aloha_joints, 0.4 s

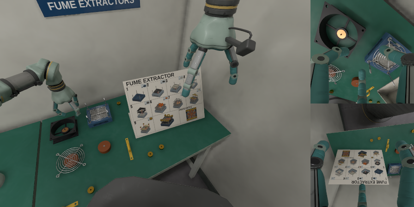R joints 117 20 -85 92 -109 128 121, 449 -56 433, 0 0 -100, 0 100 0, 142, tips 0 -82 147, 71 41 147, -71 41 147. L joints 80 61 -89 70 -121 97 -13, 520 513 118, 0 0 -100, 99 13 0, 68, tips 0 49 147, 34 -20 147, -33 -19 147. Torso joints 391. Base. Head 9 44. Camera 107 16 649, 71 12 -70, 16 -99 0
[1.401, 1.070, -1.558, 1.218, -2.116, 1.693, -0.233, 0.48, 0.000, 0.049, 0.147, 0.034, -0.020, 0.147, -0.033, -0.019, 0.147, 2.043, 0.348, -1.483, 1.610, -1.909, 2.237, 2.108, 1.00, 0.000, -0.082, 0.147, 0.071, 0.041, 0.147, -0.071, 0.041, 0.147, 0.391, 0.000, 0.000, 0.000, 0.164, 0.769]

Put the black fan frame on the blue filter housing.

[1.318, 1.180, -1.569, 1.211, -2.041, 1.569, -0.568, 0.33, 0.000, 0.036, 0.147, 0.026, -0.015, 0.147, -0.027, -0.015, 0.147, 2.043, 0.348, -1.484, 1.609, -1.909, 2.237, 2.106, 1.00, 0.000, -0.082, 0.147, 0.071, 0.041, 0.147, -0.071, 0.041, 0.147, 0.391, 0.000, 0.000, 0.000, 0.164, 0.769]
